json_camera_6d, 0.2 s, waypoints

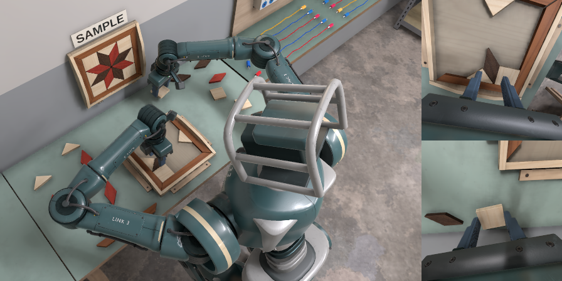R -181 -187 1299, -23 41 88, -59 66 -47, 48. L -170 53 1138, -6 54 84, 68 64 -36, 39. Base. Camera 1051, 6 -54 -84
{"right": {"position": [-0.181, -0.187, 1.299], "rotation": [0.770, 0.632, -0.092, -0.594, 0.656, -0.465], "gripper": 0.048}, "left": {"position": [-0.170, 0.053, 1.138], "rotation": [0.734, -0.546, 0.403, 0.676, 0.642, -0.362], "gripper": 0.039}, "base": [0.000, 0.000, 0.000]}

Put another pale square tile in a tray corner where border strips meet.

{"right": {"position": [-0.162, -0.164, 1.266], "rotation": [0.753, 0.648, -0.112, -0.618, 0.640, -0.456], "gripper": 0.040}, "left": {"position": [-0.183, 0.079, 1.114], "rotation": [0.740, -0.540, 0.400, 0.670, 0.646, -0.365], "gripper": 0.035}, "base": [0.000, 0.000, 0.000]}
